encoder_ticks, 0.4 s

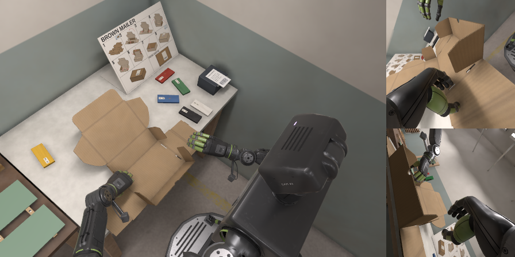R joints -34 35 -16 131 70 12 -88, 357 -162 917, 90 1 -45, 34 64 69, 40, tips 15 19 124, 21 74 125, 4 75 126, -12 75 122, -27 77 109. L joints 69 48 -98 91 106 -32 -70, 479 141 819, 26 -4 -96, 2 100 -4, 47, tips 15 -16 124, 20 -78 125, 4 -78 125, -12 -78 122, -27 -80 110. Torso joints 451. Base. Camera 123 365 1883, 24 -50 -83, -80 -59 13
1657,2441,1865,3533,2847,2186,1048,40,15,19,124,21,74,125,4,75,126,-12,75,122,-27,77,109,2833,2590,931,3086,3257,1683,1249,47,15,-16,124,20,-78,125,4,-78,125,-12,-78,122,-27,-80,110,451,0,0,2048

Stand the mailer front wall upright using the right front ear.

1679,2244,2037,3591,2737,1763,1006,40,15,20,124,21,74,125,4,75,125,-12,75,122,-27,77,110,2807,2586,945,3065,3288,1681,1205,48,19,-16,126,20,-78,125,4,-78,125,-12,-78,122,-27,-80,110,451,0,0,2048
